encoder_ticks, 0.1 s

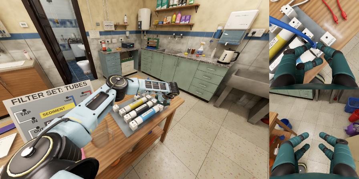R joints 47 62 -10 112 62 -96 114, 538 -380 311, 67 -1 -74, -1 -100 0, 26, tips 18 -21 131, 19 21 131, -19 21 131, -19 -20 131. L joints 95 22 -109 66 -109 75 -13, 657 205 96, 37 33 -87, 48 -87 -12, 8, tips 18 11 130, 19 -13 130, -19 16 115, -19 37 132. Torso joints 652. Base. Head 37 34. Camera 125 52 570, 66 50 -57, 60 -80 0
2580,2756,1935,3317,2755,956,3343,26,18,-21,131,19,21,131,-19,21,131,-19,-20,131,3128,2296,812,2799,804,2905,1900,8,18,11,130,19,-13,130,-19,16,115,-19,37,132,652,0,0,2048,2468,2440

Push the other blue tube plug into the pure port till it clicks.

2579,2756,1935,3317,2755,956,3343,26,18,-21,131,19,21,131,-19,20,131,-19,-21,131,3126,2309,803,2835,778,2887,1939,0,18,-11,118,19,24,104,-19,16,115,-19,37,132,652,0,0,2048,2466,2440
